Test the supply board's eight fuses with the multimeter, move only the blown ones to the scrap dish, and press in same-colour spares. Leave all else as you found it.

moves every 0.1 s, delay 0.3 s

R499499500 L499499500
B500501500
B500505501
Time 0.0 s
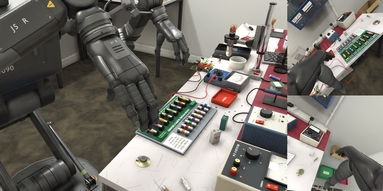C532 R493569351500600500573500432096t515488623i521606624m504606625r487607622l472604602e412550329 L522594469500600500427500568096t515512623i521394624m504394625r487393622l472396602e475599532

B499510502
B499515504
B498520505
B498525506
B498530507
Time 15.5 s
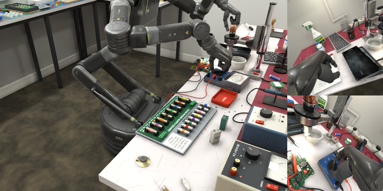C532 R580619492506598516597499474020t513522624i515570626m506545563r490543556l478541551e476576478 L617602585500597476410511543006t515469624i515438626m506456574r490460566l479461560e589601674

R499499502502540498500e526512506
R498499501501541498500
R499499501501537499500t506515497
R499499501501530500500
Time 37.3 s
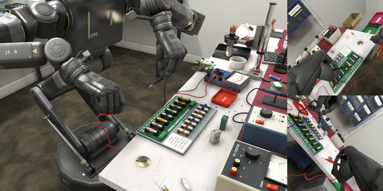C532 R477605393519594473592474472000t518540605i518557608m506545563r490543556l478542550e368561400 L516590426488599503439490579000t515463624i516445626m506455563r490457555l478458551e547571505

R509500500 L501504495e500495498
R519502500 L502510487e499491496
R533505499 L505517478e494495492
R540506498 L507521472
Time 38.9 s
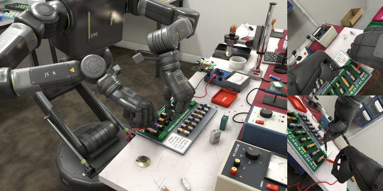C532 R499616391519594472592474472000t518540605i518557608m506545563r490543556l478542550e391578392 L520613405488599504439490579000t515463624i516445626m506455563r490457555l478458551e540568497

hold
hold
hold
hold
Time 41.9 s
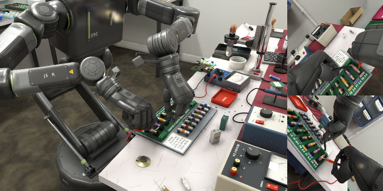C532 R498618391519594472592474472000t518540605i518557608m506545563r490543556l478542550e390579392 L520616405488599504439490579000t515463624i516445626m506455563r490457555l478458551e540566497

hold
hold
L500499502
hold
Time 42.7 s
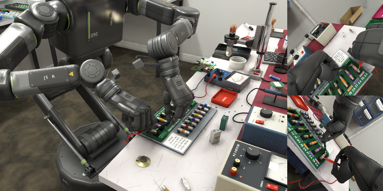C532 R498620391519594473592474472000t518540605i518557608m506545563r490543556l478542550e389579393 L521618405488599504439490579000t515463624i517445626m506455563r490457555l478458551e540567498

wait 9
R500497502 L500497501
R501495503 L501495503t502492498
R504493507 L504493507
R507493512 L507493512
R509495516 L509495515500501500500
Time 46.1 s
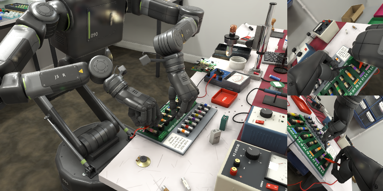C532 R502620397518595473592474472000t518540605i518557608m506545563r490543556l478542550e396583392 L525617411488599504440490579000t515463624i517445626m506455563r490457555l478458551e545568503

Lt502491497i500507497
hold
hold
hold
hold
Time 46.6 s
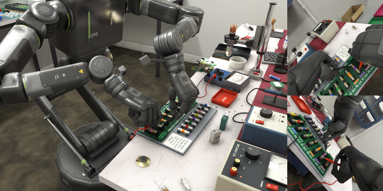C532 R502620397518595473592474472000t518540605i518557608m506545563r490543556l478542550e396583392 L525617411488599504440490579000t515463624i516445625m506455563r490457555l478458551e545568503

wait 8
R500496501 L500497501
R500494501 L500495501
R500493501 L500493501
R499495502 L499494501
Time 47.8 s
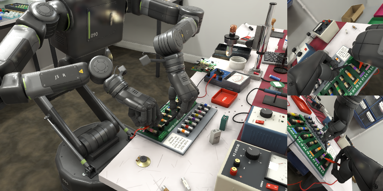C532 R502620397518595473592474472000t518540605i518557608m506545563r490543556l478542550e396583392 L525617411488599504440490579000t515463624i516444625m506455563r490457555l478458551e545568503

R499497502500501499500
hold
hold
hold
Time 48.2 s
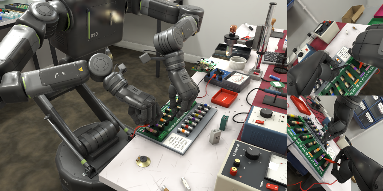C532 R502618397518594473592474472000t518540605i518557608m506545563r490543556l478542550e396582392 L525616411488599504440490579000t515463624i516444625m506455563r490457555l478458551e545567503

hold
hold
L500499502
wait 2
Lt501493497i502509497
hold
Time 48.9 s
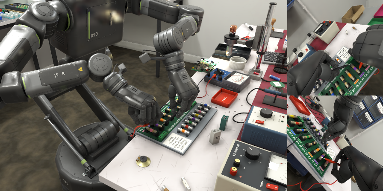C532 R502618397518594473592474471000t518540605i518557608m506545563r490543556l478542550e396582392 L525616411488599504440490579000t515463624i516444625m506455563r490457555l478458551e545567503

R500499501
R500500501 L499500503
R500501501 L499501504
R500502501 L498503504
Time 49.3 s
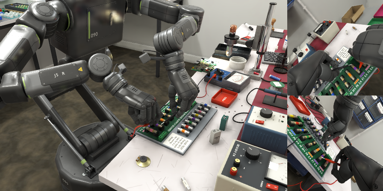C532 R502618397518594473592474471000t518540605i518557608m506545563r490543556l478542550e396582392 L525616411488599504440490579000t515463624i517445625m506455563r490457555l478458551e545567503

R500502501 L499503503
R500502501 L499502502
L500500502
hold
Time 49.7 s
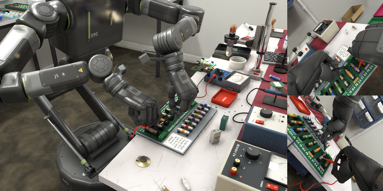C532 R502619397518594473592474471000t518540605i518557608m506545563r490543556l478542550e396583392 L524617412488599504440490579000t515463624i517445625m506455563r490457555l478458551e546567504

hold
hold
hold
hold
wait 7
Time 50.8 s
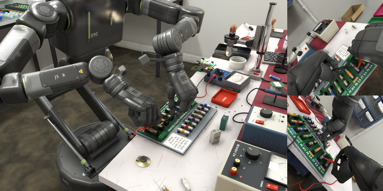C532 R502620397518594473592474471000t518540605i518557608m506545563r490543556l478542550e396583392 L524617412488599504440490579000t515463624i517445625m506455563r490457555l478458551e546568504

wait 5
R500497502 L500497501
R500495502 L500495501
R500494502 L499494501
R499495501 L499495501
hold
hold
hold
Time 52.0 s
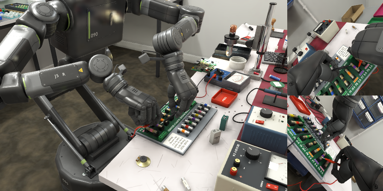C532 R502619397519594473592474471000t518540605i518557608m506545563r490543556l478542550e396583392 L524616412488599504440490579000t515463624i517445625m506455563r490457555l478458551e546567504

hold
R500499502
hold
hold
R500499501
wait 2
R500500501 L501500501
R500501501 L501501500
R500502501 L502503499
R500502501 L501504499e499499498
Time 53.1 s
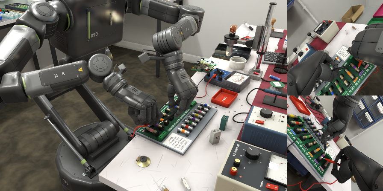C532 R502618397518594473592474471000t518540605i518557608m506545563r490543556l478542550e396583392 L524616412488599504440490579000t515463624i517445625m506455563r490457555l478458551e546567504

R500502502e501498499 L501503500
L501501501
hold
R500499501
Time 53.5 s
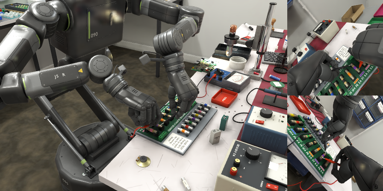C532 R502620397518594473592474471000t518540605i518557608m506545563r490543556l478542550e396583392 L525617411488599504440490579000t515463624i517445625m506455563r490457555l478458551e546568503

hold
hold
hold
hold
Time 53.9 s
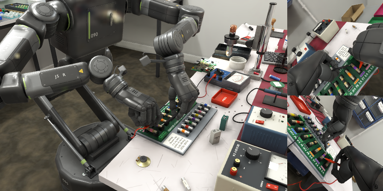C532 R502620397518594473592474471000t518540605i518557608m506545563r490543556l478542550e396582392 L525618411488599504440490579000t515463624i517445625m506455563r490457555l478458551e546567503

hold
hold
Lt502492498i500508497
hold
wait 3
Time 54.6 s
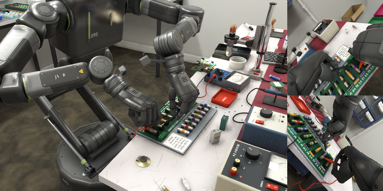C532 R502620397518594473592474471000t518540605i518557608m506545563r490543556l478542550e396582392 L525618411488599504440490579000t515463624i517445625m506455563r490457555l478458551e546567503

hold
hold
hold
hold
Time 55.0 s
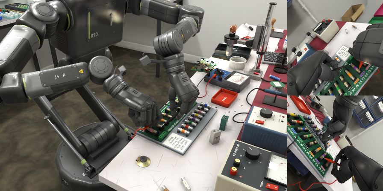C532 R502620397518594473592474471000t518540605i518557608m506545563r490543556l478542550e396582392 L525618411488599504440490579000t515463624i516445625m506455563r490457555l478458551e546567503

hold
L499499501
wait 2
R500500501 L500500501
hold
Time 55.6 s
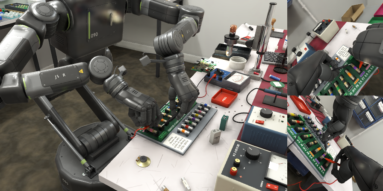C532 R502620397518594473592474471000t518540605i518557608m506545563r490543556l478542550e396582392 L525618411488599504440490579000t515463624i516445625m506455563r490457555l478458551e546567503

hold
hold
hold
hold
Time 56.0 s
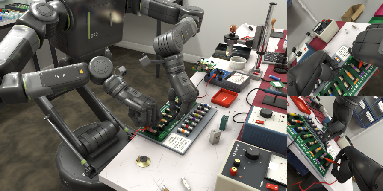C532 R502620397518594473592474471000t518540605i518557608m506545563r490543556l478542550e396582392 L525618411488599504440490579000t516463624i516445625m506455563r490457555l478458551e546568503

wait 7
Lt500492498
hold
hold
hold
hold
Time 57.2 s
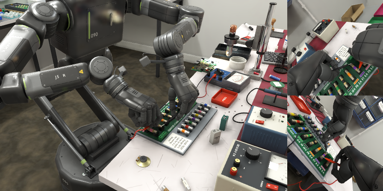C532 R502620397518594473592474471000t518540605i518557608m506545563r490543556l478542550e396582392 L525618411488599504440490579000t515464624i516445625m506455563r490457555l478458551e546568503

R499496501 L500496502
R499494501 L500494502
R500493501 L500493501
R500494502 L500494501
R500495501
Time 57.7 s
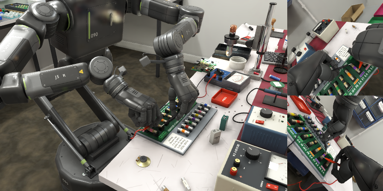C532 R502620397518594473592474471000t518540605i518557608m506545563r490543556l478542550e396582392 L525618411488599504440490579000t515463624i516445625m506455563r490457555l478458551e546567503

hold
hold
hold
hold
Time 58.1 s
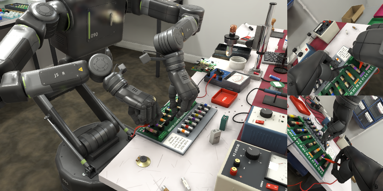C532 R502618397518594473592474471000t518540605i518557608m506545563r490543556l478542550e396582392 L525616411488599504440490579000t515464624i516445625m506455563r490457555l478458551e546567503

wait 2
R500500502 L500500502
R500501502 L499501502
R500503502 L499502502
R499503501 L499502502
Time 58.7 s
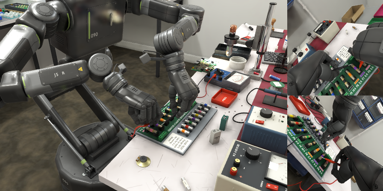C532 R502618397518594473592474471000t518540605i518557608m506545563r490543556l478542550e396582392 L525616411488599504440490579000t515464624i516445625m506455563r490457555l478458551e546567503

R499502501 L499502502
R499501501
hold
hold
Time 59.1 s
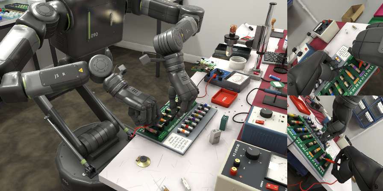C532 R502620397518594473592474471000t518540605i518557608m506545563r490543556l478542550e396582392 L525617411488599504440490579000t515463624i516445625m506455563r490457555l478458551e546567504

hold
L500499501
hold
hold
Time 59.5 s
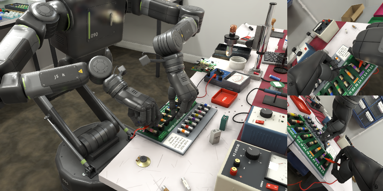C532 R502620397518594473592474471000t518540605i518557608m506545563r490543556l478542550e395582392 L525618412488599504440490579000t515463624i516445625m506455563r490457555l478458551e546568504

Lt501491497i501507498
hold
hold
hold
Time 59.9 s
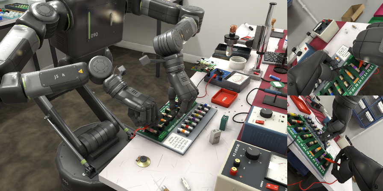C532 R502620397518594473592474471000t518540605i518557608m506545563r490543556l478542550e395582392 L525618412488599504440490579000t515463624i516445625m506455563r490457555l478458551e546568504

hold
hold
hold
hold
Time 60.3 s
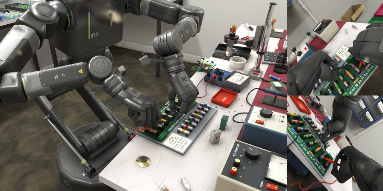C532 R502620397518594473592474471000t518540605i518557608m506545563r490543556l478542550e395582392 L525618412488599504440490579000t515463624i516444626m506455563r490457555l478458551e546568504

hold
hold
hold
hold
R500499501
hold
L500500501
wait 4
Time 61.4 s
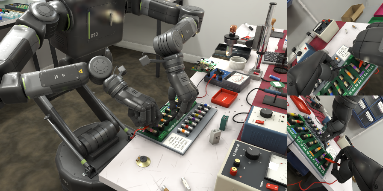C532 R502620397518594473592474471000t518540605i518557608m506545563r490543556l478542550e395582392 L525618411488599504440490579000t514463624i516444626m506455563r490457555l478458551e546568504

hold
R501497502 L500496502
R502495503 L501494503
R504494508 L504493508
R507494513 L508494513
R510496515 L510495516
R510497515 L510497515
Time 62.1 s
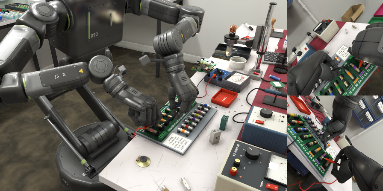C532 R502619397518594473592474471000t518540605i518557608m506545563r490543556l478542550e396582392 L525617412488599504440490579000t514463624i516444626m506455563r490457555l478458551e546567504

R507499511 L506499511
R503499506 L503500506
R500500502
hold
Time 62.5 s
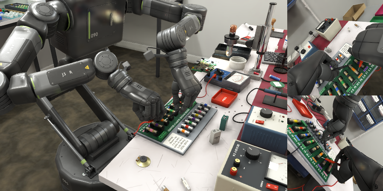C532 R506618402518594473592474471000t518540605i518557608m506545563r490543556l478542550e401585392 L529616417488599504440490579000t514463624i516444626m506455563r490457555l478458551e550567509

hold
Lt502493498i502509497
hold
hold
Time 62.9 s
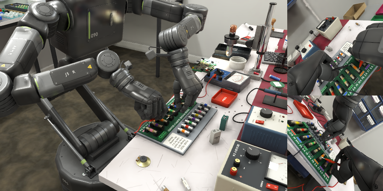C532 R507619403518594473592474471000t518540605i518557608m506545563r490543556l478542550e403586392 L529616418488599504440490579000t514463624i516444626m506455563r490457555l478458551e551567510

hold
R500499501 L500500501
R500500501 L500501501
R500502501 L499502501
